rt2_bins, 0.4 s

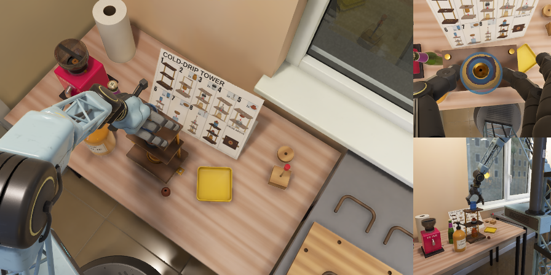R 578 332 386, 45 7 -89, 14 -99 0, 60, tips 0 -44 176, 30 94 176, 0 39 178, -30 97 176. Base. Camera 364 -162 1505, 26 27 -93, 77 -64 3

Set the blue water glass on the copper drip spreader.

0 128 128 128 128 128 128 142 128 122 129 128 129 128 128 136 129 128 128 128 128 128 128
